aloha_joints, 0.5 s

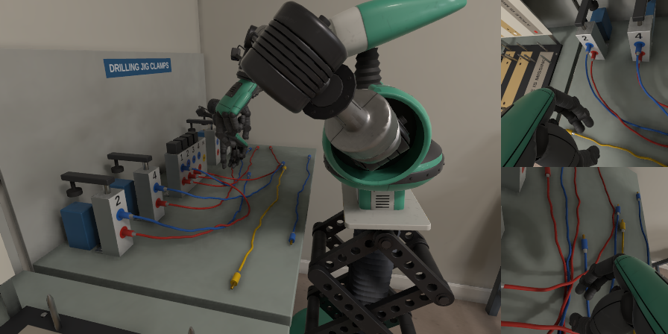R joints 115 29 -111 100 -80 100 0, 462 -124 952, 14 18 -97, -36 -91 -21, 24, tips 15 27 124, 24 66 125, 7 66 125, -10 40 66, -22 40 59. L joints 145 53 -102 131 -71 100 -62, 342 142 1126, -15 -23 -96, -69 -67 27, 25, tips 15 -27 124, 24 -66 125, 6 -67 125, -10 -40 66, -22 -39 60. Torso joints 245. Base. Camera 138 804 1310, 24 -91 -35, -97 -25 0
[2.539, 0.931, -1.782, 2.279, -1.247, 1.749, -1.076, 0.26, 0.015, -0.027, 0.124, 0.024, -0.066, 0.125, 0.006, -0.067, 0.125, -0.010, -0.040, 0.066, -0.022, -0.039, 0.060, 2.013, 0.507, -1.940, 1.745, -1.391, 1.751, -0.006, 0.25, 0.015, 0.027, 0.124, 0.024, 0.066, 0.125, 0.007, 0.066, 0.125, -0.010, 0.040, 0.066, -0.022, 0.040, 0.059, 0.245, 0.000, 0.000, 0.000]

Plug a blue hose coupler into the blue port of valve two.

[2.539, 0.931, -1.782, 2.279, -1.247, 1.749, -1.077, 0.25, 0.015, -0.027, 0.124, 0.024, -0.067, 0.125, 0.006, -0.067, 0.125, -0.010, -0.040, 0.066, -0.022, -0.039, 0.060, 1.994, 0.553, -1.964, 1.689, -1.262, 1.839, 0.229, 0.26, 0.015, 0.027, 0.124, 0.023, 0.066, 0.125, 0.007, 0.067, 0.125, -0.010, 0.040, 0.066, -0.021, 0.039, 0.059, 0.245, 0.000, 0.000, 0.000]
